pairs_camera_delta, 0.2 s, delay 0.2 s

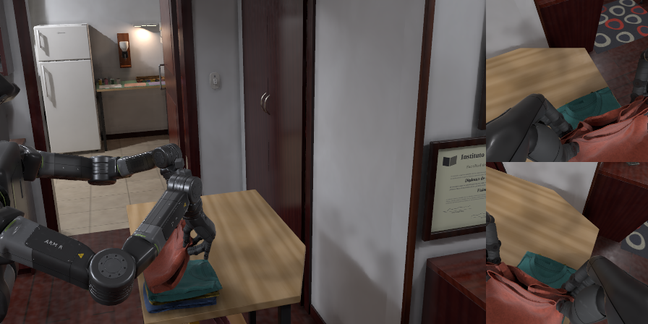R -148 234 1434, -46 74 49, 88 31 37, 0, tips 16 35 125, 22 50 126, 2 47 125, -12 47 121, -28 88 110. L -188 197 1564, -26 95 -20, -88 -32 -36, 2, tips 16 -29 124, 20 -46 124, 4 -46 125, -12 -47 121, -28 -58 109. Base. Camera 834, -3 -95 -30

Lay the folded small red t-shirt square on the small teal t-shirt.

R: position x=+21 y=+22 z=+14 rotation rx=-1.8 ry=-1.8 rz=+5.8 thumb thumb_x=+5 thumb_y=+41 thumb_z=-22 index index_x=-4 index_y=-25 index_z=-13 middle middle_x=+3 middle_y=-10 middle_z=-6 ring ring_x=+0 ring_y=+1 ring_z=+0 little little_x=+0 little_y=+1 little_z=+0 | L: position x=+21 y=+21 z=+13 rotation rx=-1.8 ry=-2.1 rz=+5.5 grip=-2 thumb thumb_x=+1 thumb_y=-19 thumb_z=-6 index index_x=-1 index_y=+9 index_z=-4 middle middle_x=+0 middle_y=+4 middle_z=-2 ring ring_x=+0 ring_y=+0 ring_z=+0 little little_x=+0 little_y=+0 little_z=+0 | base forward=+0 left=+0 turn_left=+0.0
